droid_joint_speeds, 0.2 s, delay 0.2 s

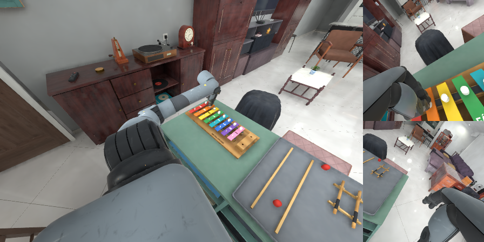R joints -31 69 75 126 94 -99 12, 334 -504 364, 0 0 -100, 100 0 0, 96, tips 17 -13 122, 29 106 123, 6 107 125, -18 107 121. L joints 12 56 1 86 45 -71 22, 570 557 68, -9 -5 -100, -93 -36 10, 0, tips 17 -42 122, 24 -50 125, 6 -48 124, -13 -41 62. Torso joints 600. Base. Head 62 46. Camera 85 69 576, 33 62 -72, 88 -47 0

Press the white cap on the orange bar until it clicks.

[0.00, 0.01, -0.02, 0.00, -0.01, 0.01, 0.01, 0.00, 0.000, 0.000, 0.000, 0.000, 0.000, 0.000, 0.000, 0.000, 0.000, 0.000, 0.000, 0.000, 0.13, -0.04, -0.14, 0.17, -0.05, -0.29, 0.23, 1.00, 0.003, -0.006, 0.000, 0.000, -0.002, -0.005, 0.000, -0.007, 0.002, 0.000, -0.005, -0.004, 0.002, 0.000, 0.000, 0.00, 0.00, 0.00]
